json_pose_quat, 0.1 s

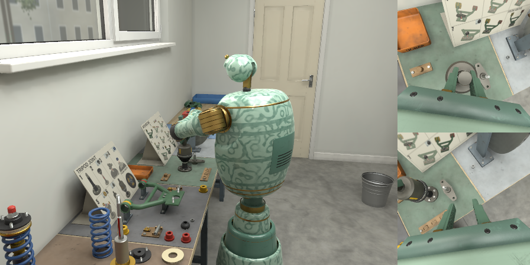R 525 -294 213, 47 11 -87, 23 -97 0, 40. L 587 -76 186, 51 1 -86, 4 -100 1, 26. Base. Camera -859 1260 838, 67 -68 -29, -71 -70 0
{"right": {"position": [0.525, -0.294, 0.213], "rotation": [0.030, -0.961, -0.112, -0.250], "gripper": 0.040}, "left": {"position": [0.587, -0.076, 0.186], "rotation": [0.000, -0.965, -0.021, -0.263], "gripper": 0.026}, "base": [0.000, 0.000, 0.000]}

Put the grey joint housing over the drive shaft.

{"left": {"position": [0.587, -0.076, 0.189], "rotation": [-0.002, -0.964, -0.022, -0.264], "gripper": 0.013}}
